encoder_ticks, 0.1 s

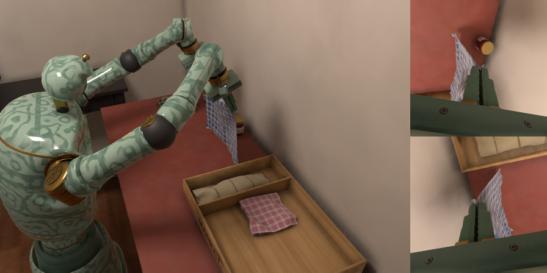R joints 138 19 -96 62 -118 112 96, 665 -145 303, 40 -2 -92, -92 0 -40, 2. L joints 122 13 -63 61 124 -138 6, 661 114 304, 40 0 -92, 92 -1 40, 2. Torso joints 194. Base. Camera 239 -1020 906, 28 75 -60, 93 -35 -1
3617,2263,955,2753,701,3323,3139,2,3438,2194,1326,2743,3458,478,2114,2,194,0,0,2048

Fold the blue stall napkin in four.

3615,2268,957,2764,697,3317,3148,3,3434,2198,1327,2755,3451,483,2116,3,195,0,0,2048
